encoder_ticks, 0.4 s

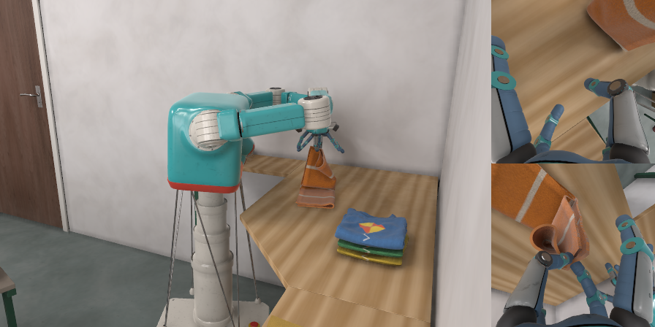R joints 102 17 -71 85 95 -80 14, 412 104 179, 7 21 -97, 26 94 22, 0, tips 0 -8 121, 75 0 122, 0 4 119, -84 0 118. L joints 70 73 -61 108 -76 78 -49, 440 263 119, -4 -29 -96, -13 -95 30, 44, tips 0 29 123, 96 0 109, 0 -28 123, -92 0 112. Torso joints 368. Base. Camera 240 -1456 564, -7 96 -28, 100 7 0
3208,2246,1236,3011,3125,1142,2204,0,0,-8,121,75,0,122,0,4,119,-84,0,118,2839,2877,1355,3279,1187,2937,1493,44,0,29,123,96,0,109,0,-28,123,-92,0,112,368,0,0,2048

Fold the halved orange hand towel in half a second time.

3208,2226,1231,2987,3121,1143,2198,0,0,14,104,76,0,122,0,-23,95,-85,0,118,2835,2883,1357,3275,1192,2937,1483,44,0,29,123,96,0,108,0,-28,123,-96,0,109,368,0,0,2048
